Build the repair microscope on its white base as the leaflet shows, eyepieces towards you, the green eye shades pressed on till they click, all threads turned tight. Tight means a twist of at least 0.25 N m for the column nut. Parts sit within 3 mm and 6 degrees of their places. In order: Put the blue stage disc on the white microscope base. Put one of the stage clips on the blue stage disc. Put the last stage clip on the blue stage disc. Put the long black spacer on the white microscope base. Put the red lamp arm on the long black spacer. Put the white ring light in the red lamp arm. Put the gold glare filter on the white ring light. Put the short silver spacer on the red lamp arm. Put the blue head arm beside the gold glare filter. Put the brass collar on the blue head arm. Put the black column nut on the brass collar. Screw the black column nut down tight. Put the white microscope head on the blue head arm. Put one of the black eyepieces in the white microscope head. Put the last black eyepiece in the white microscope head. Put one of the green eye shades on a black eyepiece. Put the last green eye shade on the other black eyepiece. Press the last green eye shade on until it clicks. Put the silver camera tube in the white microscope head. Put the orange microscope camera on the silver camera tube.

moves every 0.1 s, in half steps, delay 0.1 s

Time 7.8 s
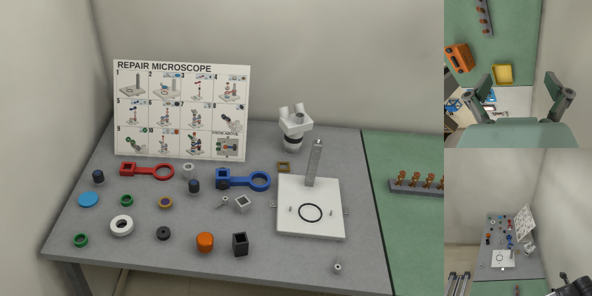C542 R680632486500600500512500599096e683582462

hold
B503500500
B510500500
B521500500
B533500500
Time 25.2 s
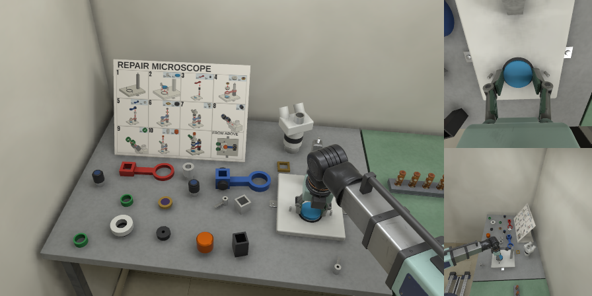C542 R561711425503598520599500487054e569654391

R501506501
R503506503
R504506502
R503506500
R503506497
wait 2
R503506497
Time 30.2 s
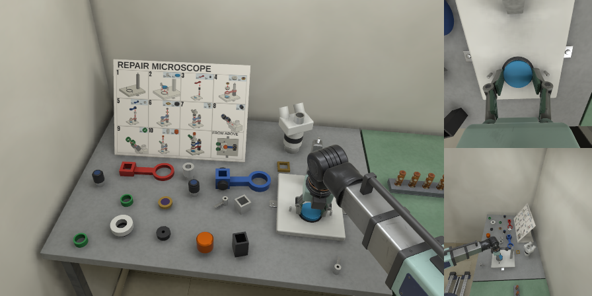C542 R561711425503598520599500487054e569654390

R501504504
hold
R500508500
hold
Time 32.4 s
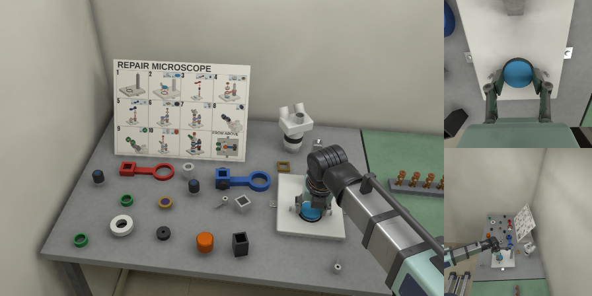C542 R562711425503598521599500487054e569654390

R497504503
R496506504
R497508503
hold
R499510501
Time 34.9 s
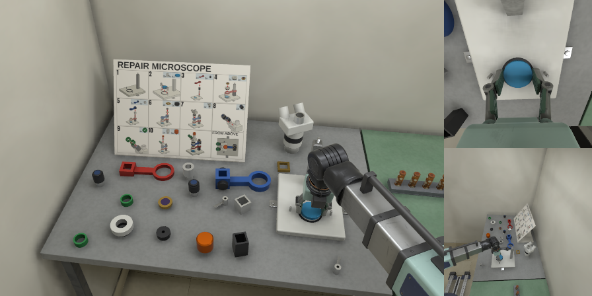C542 R562711425502598520599500487054e569654391

R497506494
R497506494
R501506501499498499500
hold
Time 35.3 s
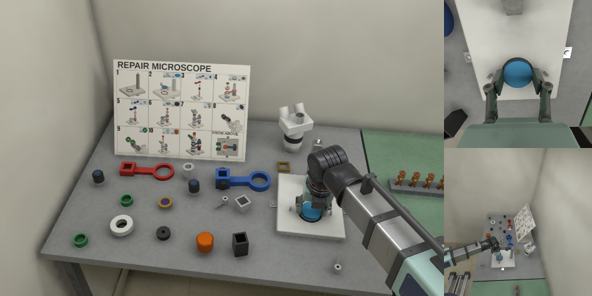C542 R562711425503598521599500486054e569654390

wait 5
R500506500
hold
hold
R504506502
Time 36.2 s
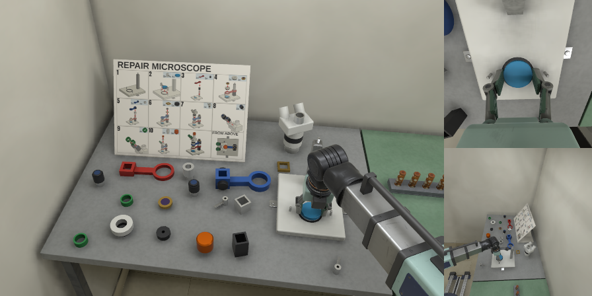C542 R562711425503598520599500488054e569654390

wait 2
R506506500
R508506500
R510506499
R513506499
R514506498
R513506496
R510506496
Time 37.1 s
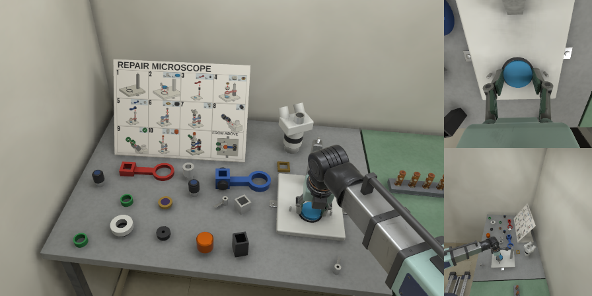C542 R562711425502598521599501488054e569654390

R506506497
R501506499
R496506498499500499500
R494506500500498500500
R492506500
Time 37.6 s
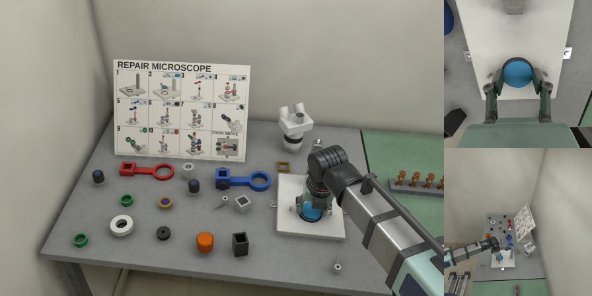C542 R562711425503598521599500488054e569654390

R490506501
hold
R496506501
hold
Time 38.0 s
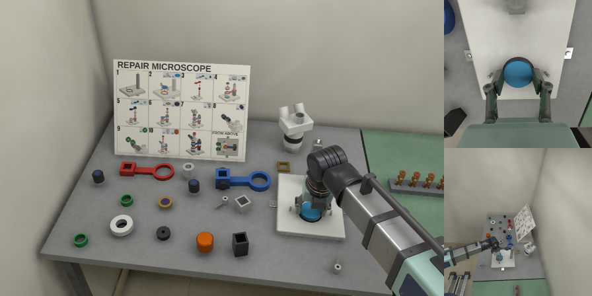C542 R561711425503598521599500489054e568654390

R497506500
hold
R494506497
R496506496
R497506494
R496506493
R496506490
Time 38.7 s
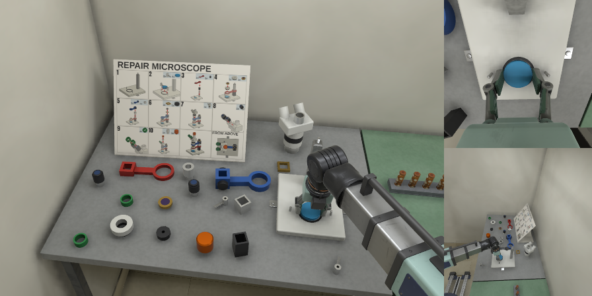C542 R561711425502598522599500488054e568654390

R495506489
hold
R496506487
R497506489
R499506493497502500500
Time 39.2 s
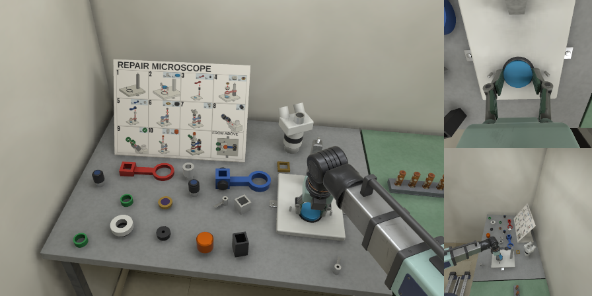C542 R561711425503597522599500489054e568654389

R502506496
R503506500
R504506504
R504506507
R505506509499500499500
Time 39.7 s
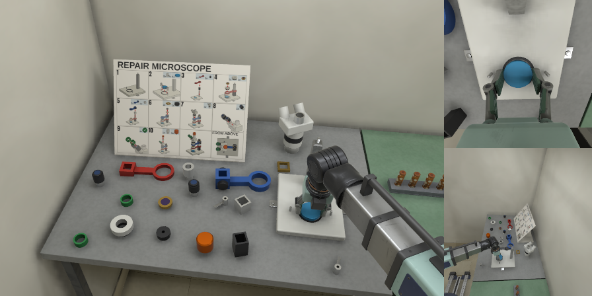C542 R561711425503598521599500488054e569654390

R503506509500498500500
hold
R501506504500498500500
hold
R498506504
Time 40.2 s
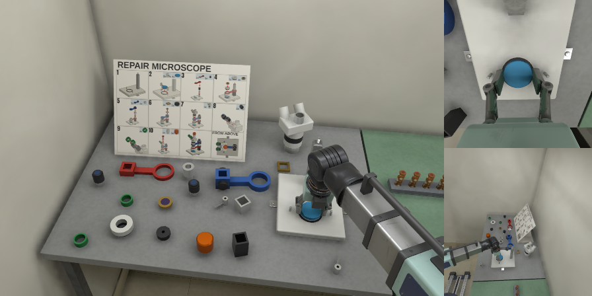C542 R562711425502598521599500489054e569654390

hold
hold
R500500500
hold
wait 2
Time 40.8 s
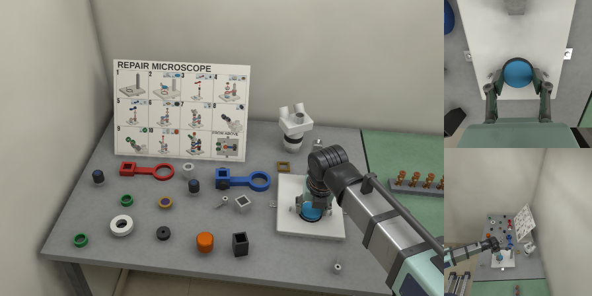C542 R562711425502598521599500489054e569654390

R500500500500500500511
hold
hold
hold
hold
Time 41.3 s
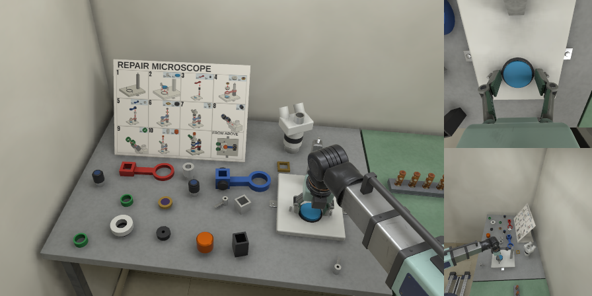C542 R562711425502598521599500489065e569654390

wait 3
R499482499
R497466491496502501500
R502456473491506503500
R508458451487510504500
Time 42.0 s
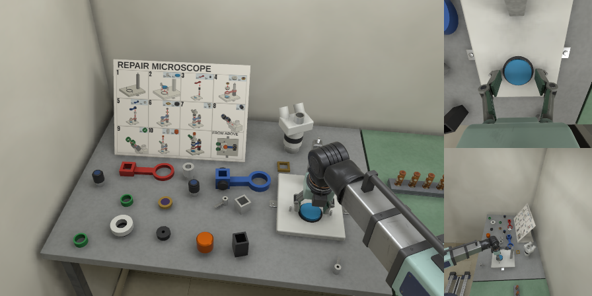C542 R561708425502598520599500489065e569652390

R519468421481514507500
R525476396474520508500
R533484378469524511500
R534490371466526510500
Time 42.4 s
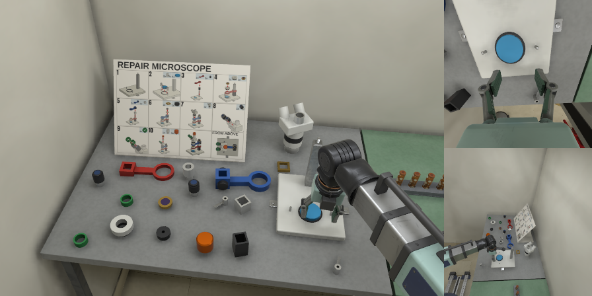C542 R564702412500600509598502480065e572646385

R533496372466524508500
R531500382467522506500
R526508400473518504500
R520516423479514504500
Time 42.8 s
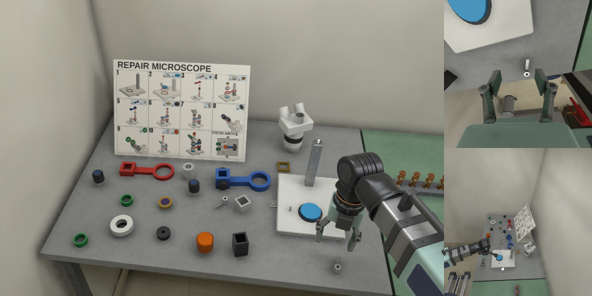C542 R570702391495599491594502466065e579645374

R512528452486510502500
R506536475490508501500
R503530492
R501518499
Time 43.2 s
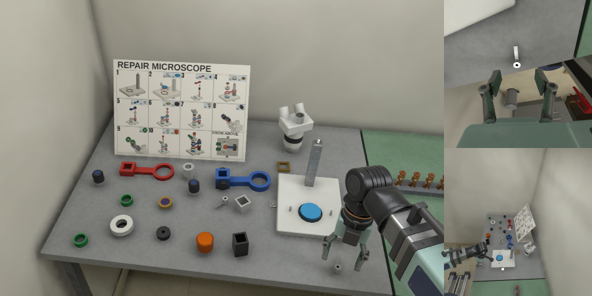C542 R572706383493598483592500461065e583649369

hold
hold
hold
R497516506499496501469
R497530508499492501500
